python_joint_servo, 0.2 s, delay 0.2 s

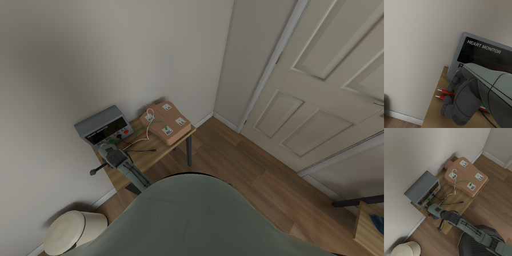R joints -51 8 106 4 -64 21, 421 497 17, -6 37 -93, 81 56 17, 4, tips 22 40 128, 24 73 130, 8 53 90, -14 48 79. Torso joints 558. Base. Camera 104 -2 749, 60 -2 -80, -3 -100 0
arm.servo_j([-0.888, 0.144, 1.855, 0.069, -1.117, 0.368])
arm.gripper.move(0.004)
arm.move_thumb(0.022, 0.040, 0.128)
arm.move_index(0.024, 0.073, 0.130)
arm.move_middle(0.008, 0.053, 0.090)
arm.move_ring(-0.014, 0.048, 0.079)
torso.move(0.558)
base.move(0.000, 0.000, 0.000)

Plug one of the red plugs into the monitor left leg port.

arm.servo_j([-0.877, 0.119, 1.846, 0.106, -1.094, 0.328])
arm.move_middle(0.007, 0.052, 0.089)
arm.move_ring(-0.014, 0.049, 0.079)
